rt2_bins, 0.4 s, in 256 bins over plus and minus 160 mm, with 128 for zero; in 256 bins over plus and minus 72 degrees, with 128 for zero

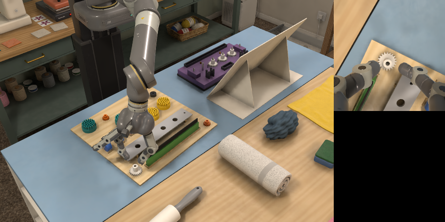R 802 -291 945, 9 -23 -97, -82 -57 7, 29, tips 0 -27 176, 30 122 159, 0 25 178, -30 122 159. Base. Camera 1562 -632 1808, -65 41 -64, 56 83 -4

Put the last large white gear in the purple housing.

0 127 128 111 127 128 129 206 128 128 128 128 128 128 128 128 128 128 128 128 128 128 128
